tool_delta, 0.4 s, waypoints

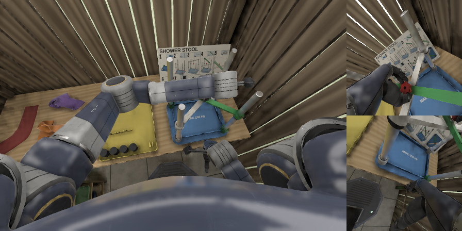R 152 639 90, 3 92 -40, 16 39 91, 96, tips 15 -12 123, 21 106 124, 4 106 125, -13 107 122, -28 104 102. L 140 495 346, 1 100 0, 13 0 -99, 30, tips 14 -24 125, 24 -68 126, 7 -69 126, -9 -40 66, -22 -39 59. Base. Head -6 64. Camera 1565, 0 90 44, 100 0 0

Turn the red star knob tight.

R501500500 L499500501500499532482t502484496i499507497m499508497r500500497l501500497 B500500500 E501499
